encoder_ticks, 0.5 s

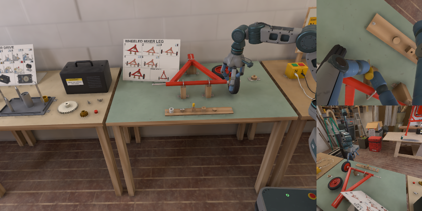R joints 74 -48 25 76 9 74 -29, 501 -382 198, 6 -8 -100, 99 -10 7, 7, tips 0 -12 156, 98 0 156, 0 14 157, -98 0 156. Torso joints 565. Base. Camera 756 777 875, 11 -79 -60, -99 -9 -6
2893,1504,2336,2913,2148,2884,1719,7,0,-12,156,98,0,156,0,14,157,-98,0,156,565,0,0,2048

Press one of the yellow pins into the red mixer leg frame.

3015,1515,2276,2979,2127,2884,954,0,0,9,142,98,0,155,0,-20,132,-97,0,156,566,0,0,2048
